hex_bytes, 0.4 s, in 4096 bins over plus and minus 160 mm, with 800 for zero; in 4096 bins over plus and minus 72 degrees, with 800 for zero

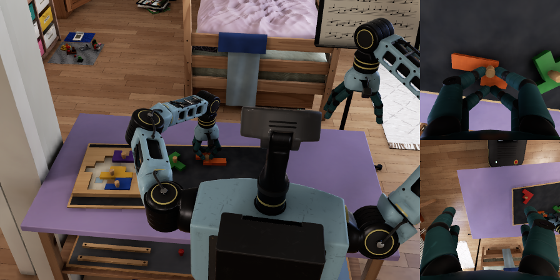R 384 686 950, 0 100 0, -99 0 15, 112, tips 19 -66 131, 19 66 131, -19 66 131, -19 -66 131. L 2 1061 1212, 0 100 0, -99 0 -17, 11, tips 18 14 131, 19 -13 131, -19 -7 128, -19 8 129. Base. Camera 1860, 1 64 77, 100 -1 0

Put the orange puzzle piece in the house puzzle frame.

8008008008008008000008008008008008008008008008008008008008018057718008027F2FFF8007D67EE80083E7E08008307E78007D07ED800800800
